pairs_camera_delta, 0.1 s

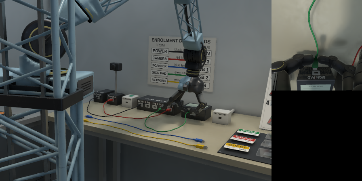R 247 102 1382, -7 97 25, -86 -18 47, 8, tips 0 -19 157, 30 118 163, 0 13 160, -30 122 160. Camera 419, 2 -98 -19

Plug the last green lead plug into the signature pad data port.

position x=+1 y=+12 z=+21 rotation rx=+0.5 ry=-1.0 rz=-0.1 grip=-8 thumb thumb_x=+0 thumb_y=+17 thumb_z=-11 index index_x=+0 index_y=+0 index_z=+0 middle middle_x=+0 middle_y=-28 middle_z=-20 ring ring_x=+0 ring_y=+4 ring_z=-3
